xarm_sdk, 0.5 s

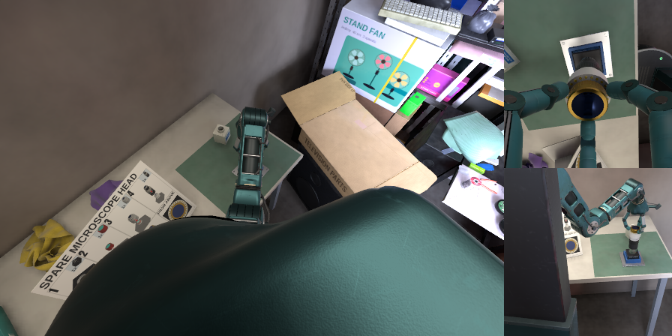R 451 -317 205, 0 0 -100, -87 49 -1, 48, tips 0 -33 152, 28 16 153, -28 16 152. Base. Camera 81 -39 915, 37 -28 -89, -61 -79 0
arm.set_servo_cartesian([451.0, -317.4, 204.9, -179.7, -0.1, -119.2])
arm.set_gripper_position(277)
arm.move_thumb(0.0, -32.9, 152.0)
arm.move_index(27.9, 16.1, 152.6)
arm.move_middle(-27.8, 16.1, 152.3)
base.move(0.0, 0.0, 0.0)

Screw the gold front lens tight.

arm.set_servo_cartesian([450.1, -316.1, 203.7, -180.2, 0.1, -102.7])
arm.set_gripper_position(295)
arm.move_thumb(0.0, -33.9, 152.0)
arm.move_index(28.9, 16.5, 152.5)
arm.move_middle(-29.7, 16.8, 152.3)
base.move(0.1, 0.0, 0.0)
